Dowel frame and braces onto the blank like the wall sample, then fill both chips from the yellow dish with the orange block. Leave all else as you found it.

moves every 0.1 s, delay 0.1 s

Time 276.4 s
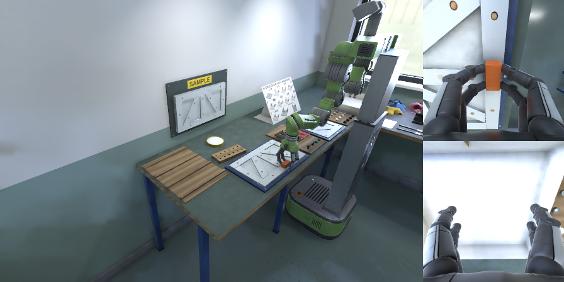C531 R816668731500600500427500432126t518426647i518574647m482574647r482426647e772628673 L607689513500600499567499426021t519518645i518481645m482481645r482518646e662643564

L485505487
L481505483
L480504481
L481504481
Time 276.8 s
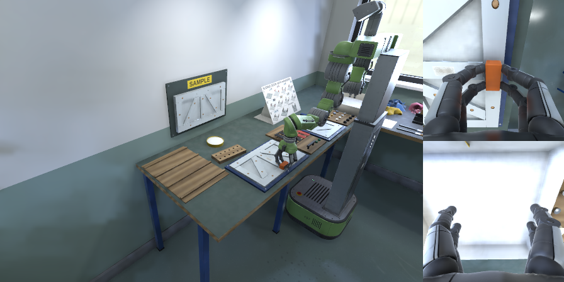C531 R817668732500600500427500432126t518426647i518574647m482574647r482426647e772628673 L601689508500600499567500426021t518518645i518481645m482481645r482518646e655641558

L483504483
L486504487
L491504492
hold
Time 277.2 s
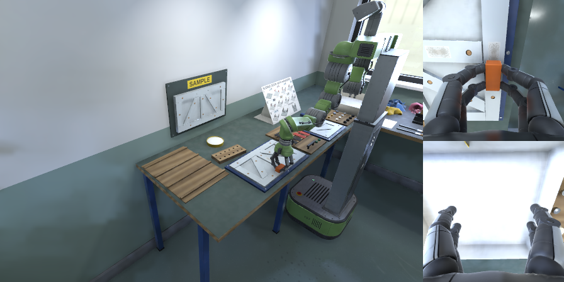C531 R817668732500600500427500432126t518426647i518574647m482574647r482426647e772628673 L595689502500600500567500426021t518518645i518481645m482481645r482518646e650639553

hold
hold
L499491500
L498482504500501500500
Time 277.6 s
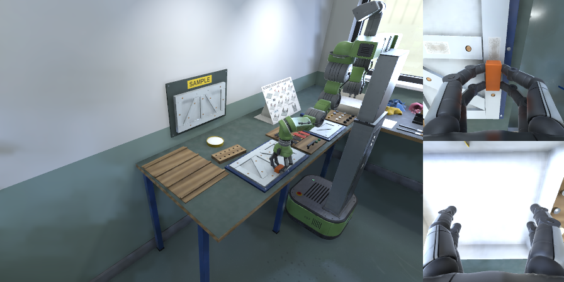C531 R816668731500600500427500432126t518426647i518574647m482574647r482426647e772628673 L594688502500600500567500426021t518518645i518481645m482481645r482518646e650639553

L491480518500507500500
L486485536500513500500
L482491547500517500500
L481496551501519500500
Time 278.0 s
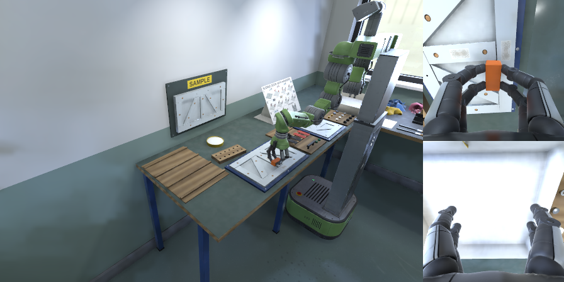C531 R816667731500600500427500432126t518426647i518574647m482574647r482426647e772628673 L589681514500600499555499416021t518518645i518481645m482481645r482518646e650637559

L480499552501519499500
L479499552501519499500
L479500552501519500500
L479499551501519501500
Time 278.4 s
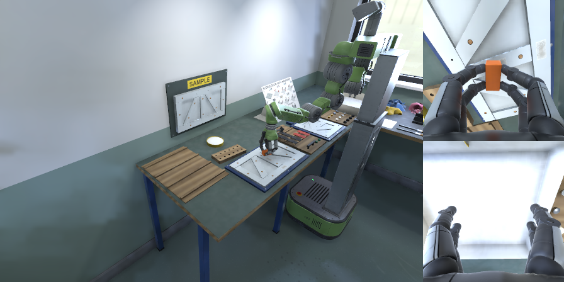C531 R816668731500600500427500432126t518426647i518574647m482574647r482426647e772628673 L581681536500600499530499405021t518518645i518481645m482481645r482518646e649637567

L480499551501519500500
L480499551501519500500
L480499551500518500500
L480499551500518501500
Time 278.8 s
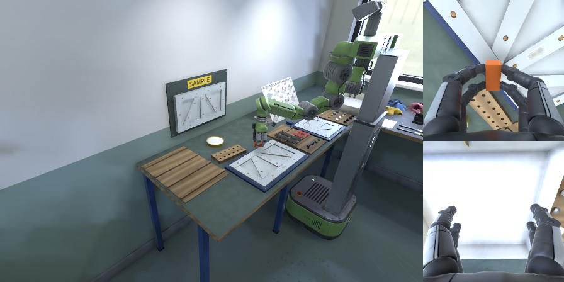C531 R816668731500600500427500432126t518426647i518574647m482574647r482426647e772628673 L573681558501600499503499400021t518518645i518481645m482481645r482518646e645637574

L480499552501519501500
L480499551501519500500
L480499551501519500500e483492517
L480500550501519501500e482492518
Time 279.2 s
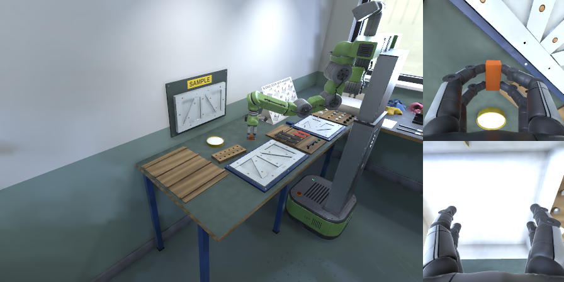C531 R816668731500600500427500432126t518426647i518574647m482574647r482426647e772628673 L564681579501600499476499403021t518518645i518481645m482481645r482518646e639635582

L480504551501518501500e483493519
L481509549501518501500
L483517543501517501500
L487525534501514501500
